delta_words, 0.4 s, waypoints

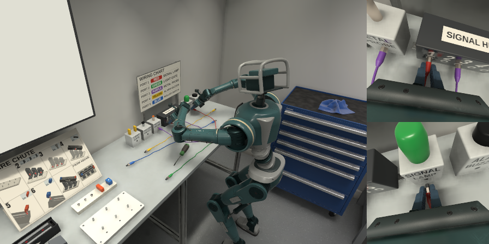R 78 877 1682, -50 78 37, 60 1 80, 13. L -94 871 1450, -49 79 37, 59 -1 80, 13. Base. Camera 1774, 0 52 86, 100 0 0

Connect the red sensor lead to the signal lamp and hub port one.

R right 9 down 22 near 6 tipaway 0 open 10 L left 2 down 1 away 2 tipaway 0 close 13 B500500500
